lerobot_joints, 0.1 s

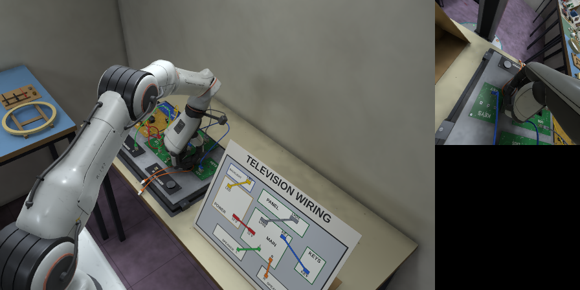R joints -29 63 62 -140 -89 57, 600 322 37, 24 -3 -97, -96 13 -24, 0, tips 24 57 155, 27 73 158, 9 64 88, -14 62 79, -32 60 72. Torso joints 585. Base. Camera 87 -459 967, 46 58 -67, 78 -62 0
{"j1.pos": -28.6, "j2.pos": 62.5, "j3.pos": 61.9, "j4.pos": -140.0, "j5.pos": -88.9, "j6.pos": 56.8, "grip.pos": 0, "thumb_x.pos": 24.1, "thumb_y.pos": 57.0, "thumb_z.pos": 155.4, "index_x.pos": 26.8, "index_y.pos": 73.0, "index_z.pos": 157.5, "middle_x.pos": 9.2, "middle_y.pos": 64.4, "middle_z.pos": 88.4, "ring_x.pos": -14.3, "ring_y.pos": 61.9, "ring_z.pos": 79.0, "little_x.pos": -31.6, "little_y.pos": 59.8, "little_z.pos": 71.7, "t1.pos": 584.7, "forward.pos": 0.0, "left.pos": 0.0, "turn_left.pos": 0.0}

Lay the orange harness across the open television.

{"j1.pos": -28.4, "j2.pos": 62.6, "j3.pos": 61.7, "j4.pos": -139.5, "j5.pos": -88.6, "j6.pos": 58.2, "grip.pos": 0, "thumb_x.pos": 25.9, "thumb_y.pos": 71.1, "thumb_z.pos": 147.3, "index_x.pos": 29.6, "index_y.pos": 59.0, "index_z.pos": 148.5, "middle_x.pos": 8.8, "middle_y.pos": 64.6, "middle_z.pos": 88.8, "ring_x.pos": -14.4, "ring_y.pos": 62.0, "ring_z.pos": 78.9, "little_x.pos": -31.0, "little_y.pos": 59.7, "little_z.pos": 71.8, "t1.pos": 584.7, "forward.pos": 0.1, "left.pos": 0.1, "turn_left.pos": 0.0}
